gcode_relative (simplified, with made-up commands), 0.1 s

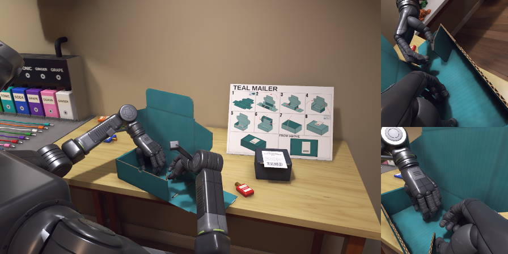R 546 19 59, -16 62 -77, 89 43 16, 20, tips 15 33 122, 21 67 124, 4 69 125, -13 73 121, -28 75 109. L 575 145 18, 0 0 -100, 3 100 0, 41, tips 15 -19 125, 21 -75 125, 4 -75 125, -13 -76 122, -27 -77 109. Base. Camera -129 -514 608, 76 51 -40, 55 -84 -2

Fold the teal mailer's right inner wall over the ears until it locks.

T1 G91 G1 X-7.9 Y6.3 Z-0.2 A0.0 B0.0 C0.0 S32.6
T1 M100 (index) 0.0 0.9 -0.1
T2 G91 G1 X0.0 Y0.0 Z0.0 A0.0 B0.0 C0.0 S38.5
T2 M100 (thumb) -0.1 0.1 -1.2
